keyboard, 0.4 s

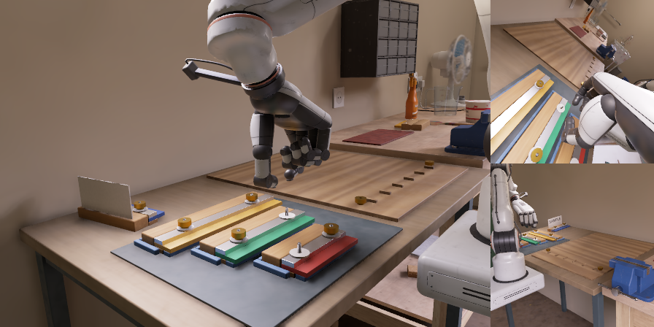R 57 213 701, -2 100 0, 63 1 78, 19, tips 24 38 155, 24 95 156, 9 62 105, -14 57 94, -30 55 84. Camera 317, -1 24 97, 100 4 0

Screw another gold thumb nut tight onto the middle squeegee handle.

> d65 w54 e27 x1
